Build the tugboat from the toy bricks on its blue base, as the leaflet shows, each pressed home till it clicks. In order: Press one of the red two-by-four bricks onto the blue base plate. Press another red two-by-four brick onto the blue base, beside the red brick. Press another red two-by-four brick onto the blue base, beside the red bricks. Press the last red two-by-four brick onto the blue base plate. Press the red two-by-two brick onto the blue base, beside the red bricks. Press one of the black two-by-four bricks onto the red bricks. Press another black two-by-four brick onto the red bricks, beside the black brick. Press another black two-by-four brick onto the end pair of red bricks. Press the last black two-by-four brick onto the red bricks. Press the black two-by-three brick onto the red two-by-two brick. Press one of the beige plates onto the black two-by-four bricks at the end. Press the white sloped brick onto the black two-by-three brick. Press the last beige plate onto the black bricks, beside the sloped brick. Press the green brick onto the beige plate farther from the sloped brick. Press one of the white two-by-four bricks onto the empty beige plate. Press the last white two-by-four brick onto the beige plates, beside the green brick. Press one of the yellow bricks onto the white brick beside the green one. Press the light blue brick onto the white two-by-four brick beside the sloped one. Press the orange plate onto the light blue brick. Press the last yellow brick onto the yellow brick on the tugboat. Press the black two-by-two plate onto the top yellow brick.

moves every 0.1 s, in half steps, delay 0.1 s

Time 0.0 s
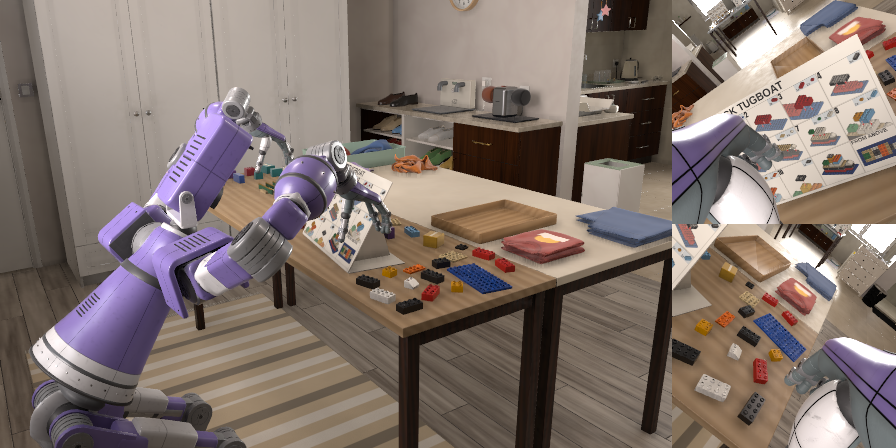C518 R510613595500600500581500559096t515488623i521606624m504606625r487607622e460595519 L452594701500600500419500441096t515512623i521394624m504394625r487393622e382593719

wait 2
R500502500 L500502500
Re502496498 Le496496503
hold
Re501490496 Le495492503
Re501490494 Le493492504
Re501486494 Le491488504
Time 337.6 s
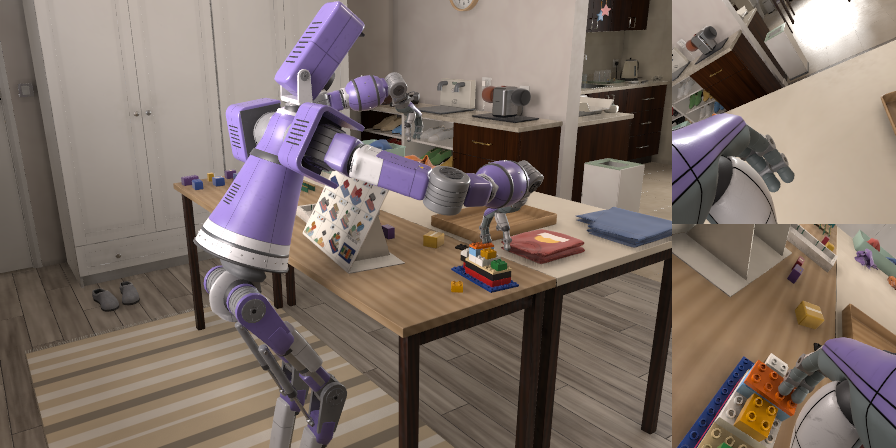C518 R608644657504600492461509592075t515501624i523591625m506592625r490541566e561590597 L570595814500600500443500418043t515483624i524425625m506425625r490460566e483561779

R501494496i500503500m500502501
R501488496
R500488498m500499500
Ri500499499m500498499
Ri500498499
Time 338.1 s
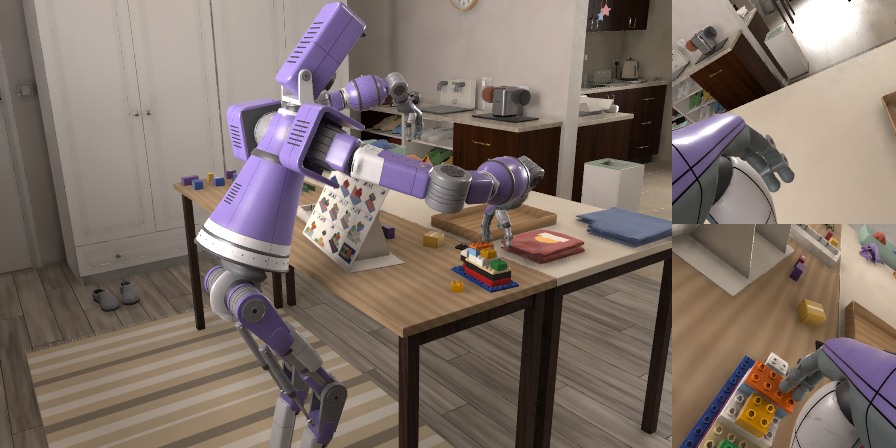C518 R608642656505599489461512591078t515501624i524595626m506594626r490541566e561589597 L570595814500600500443500418043t515483624i524425625m506425625r490460566e483561779

Ri500498500
hold
R485500495e494492483
R467498490e487488466
R465500487
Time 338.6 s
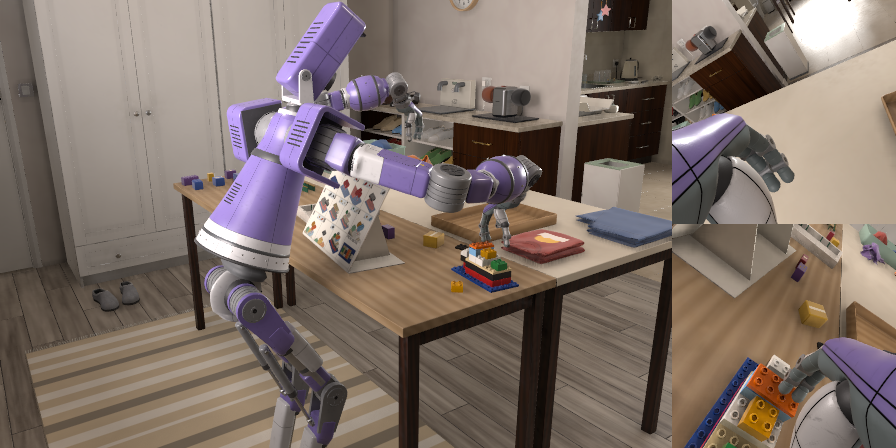C518 R605642656505599489461513591076t515501624i524592625m506593625r490541566e560587593 L570595814500600500443500418043t515483624i524425625m506425625r490460566e483561779

R469508488500500502500
R482518493499500506500
R494526499496502511500
R500530502495502513500
R502538500492502512500
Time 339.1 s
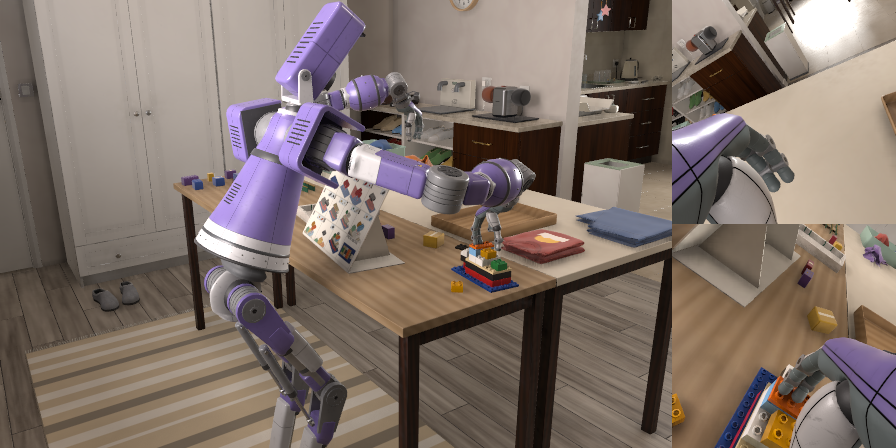C518 R601644654499599488462511592074t515501624i524591625m506591624r490541566e559588592 L570595814500600500443500418043t515483624i524425625m506425625r490460566e483561779

R499534496497500496500i500502500
R496532493502496479500m500503502
R496524493i499505500m499504503
R499514496493500495500
R501506496490500502500i500505500m500504502
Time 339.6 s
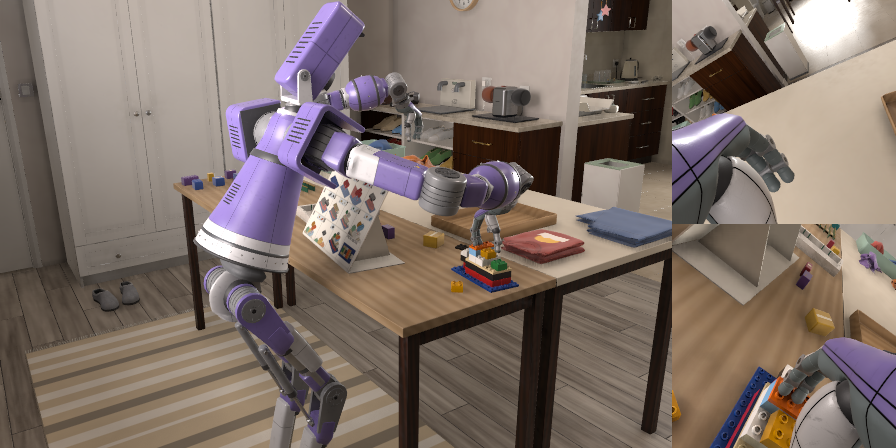C518 R601645654505600493461509592074t515501624i523591625m506591625r490541566e557588589 L570595814500600500443500418043t515483624i524425625m506425625r490460566e483561779

R503500493
R501492496
R502486498
R502488498i500499500
R500494500i500498500m500498499
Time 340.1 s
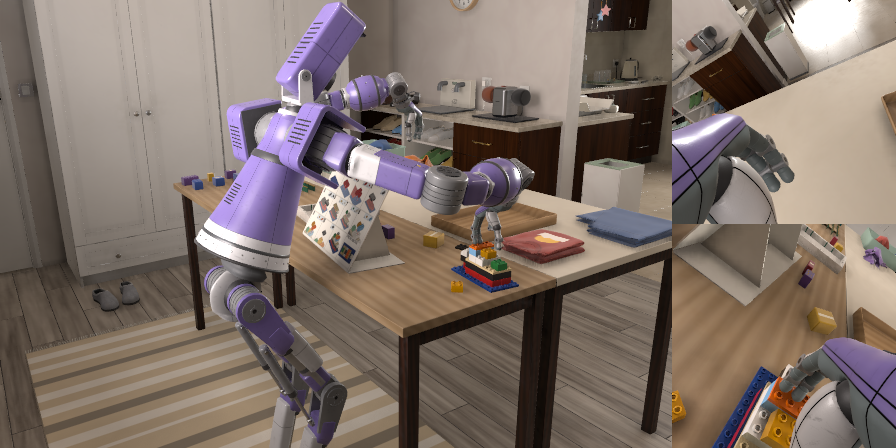C518 R601642653504599489461512591078t515501624i523595625m506595627r490541566e557587589 L570595814500600500443500418043t515483624i524425625m506425625r490460566e483561779

Ri500498500
hold
R500500500
hold
R507500503
R523500512
R532502518
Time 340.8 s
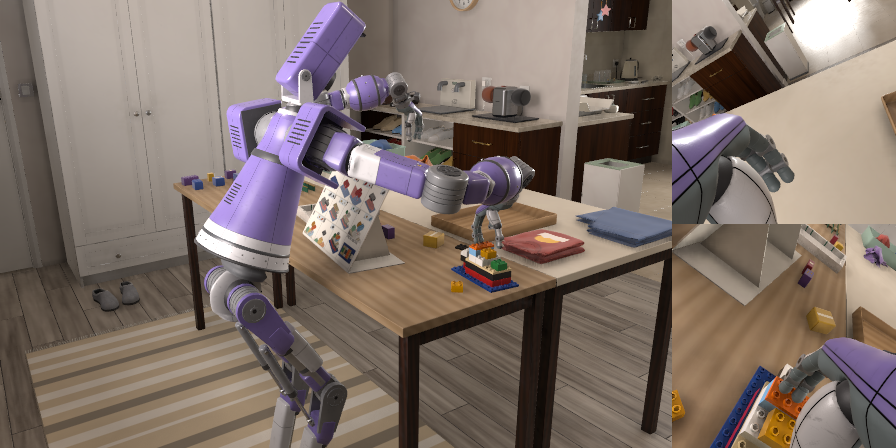C518 R603642654505599489461512591076t515501624i523593625m506593626r490541566e559588591 L570595814500600500443500418043t515483624i524425625m506425625r490460566e483561779

R532506518
R525512513498500500500
R514520507497502507500
R507526503496502511500
R504530501494502511500
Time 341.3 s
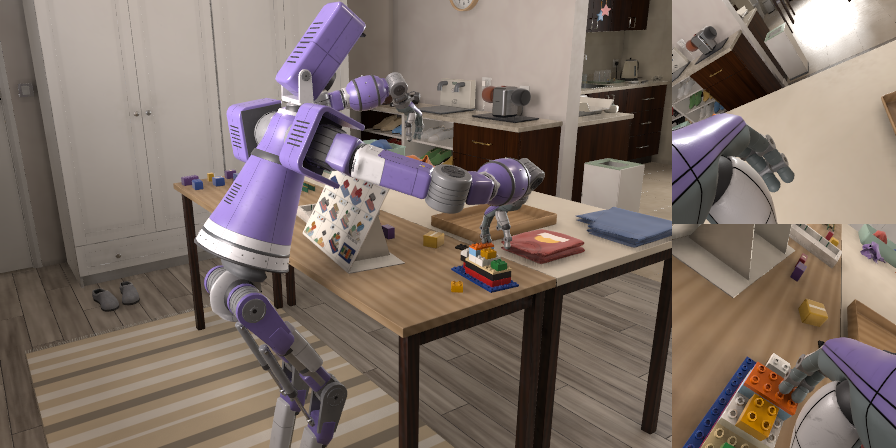C518 R608644657500599488461511592075t515501624i524592625m506591625r490541566e562590600 L570594814500600500443500418043t515483624i524425625m506425625r490460566e483561779

R502536498i500501500
R497536496500498488500
R494530493501498477500i500503500m499503502e483500457
R497518495495500487500i500505500m499504502
R499510496490500500500m499504502
